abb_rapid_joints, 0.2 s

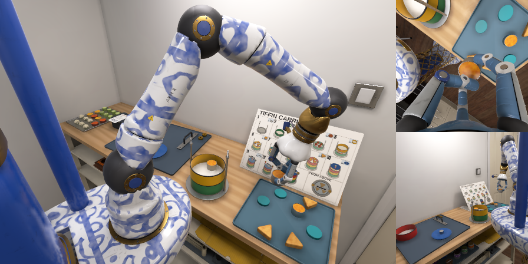R joints 8 28 -30 99 25 72 25, 439 -167 238, -8 28 -96, 30 -91 -29, 42, tips 0 23 115, 31 15 148, -25 17 147. Torso joints 580. Base. Camera -42 -384 648, 55 68 -50, 78 -63 0
MoveAbsJ [8.0,27.9,-29.5,98.8,24.7,72.3,24.6], vmax, fine, tool0;
g_MoveTo 41.8;
Set_thumb [0.0,22.8,114.6];
Set_index [30.7,14.8,148.2];
Set_middle [-24.6,16.8,147.3];
Set_torso [580.1];
Set_base [0.0,0.0,0.0];

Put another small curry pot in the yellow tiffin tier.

MoveAbsJ [2.0,21.4,-28.1,104.5,21.6,72.0,27.1], vmax, fine, tool0;
g_MoveTo 26.8;
Set_thumb [0.0,22.7,114.6];
Set_index [22.3,13.6,146.4];
Set_middle [-14.9,15.3,144.6];
Set_base [0.1,-0.2,0.0];
